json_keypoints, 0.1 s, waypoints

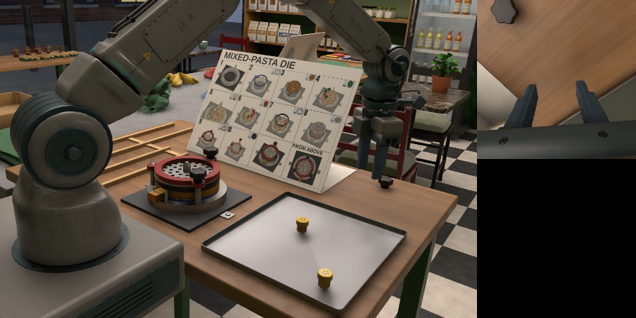R 621 -228 82, 0 1 -100, -56 -83 -1, 46. Base. Camera -252 -549 437, 74 57 -36, 62 -78 3
{"arm": {"points": [620.6, -228.3, 202.3, 639.3, -200.1, 82.5, 602.4, -255.1, 82.1]}, "base": [0.0, 0.0, 0.000]}

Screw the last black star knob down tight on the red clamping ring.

{"arm": {"points": [717.6, -236.3, 181.8, 710.7, -203.5, 61.9, 724.1, -268.4, 61.6]}, "base": [0.0, 0.0, -0.001]}
